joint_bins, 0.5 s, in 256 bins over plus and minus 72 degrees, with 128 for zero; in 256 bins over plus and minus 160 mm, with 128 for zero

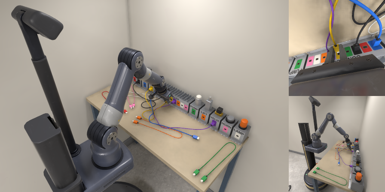R joints -13 45 86 -10 25 18, 613 108 53, 42 2 -91, -5 100 0, 17. Torso joints 517. Base. Camera -222 -645 939, 52 61 -60, 75 -66 -3

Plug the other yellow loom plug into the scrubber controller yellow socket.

128 129 127 128 128 128 0 128 128 128 128
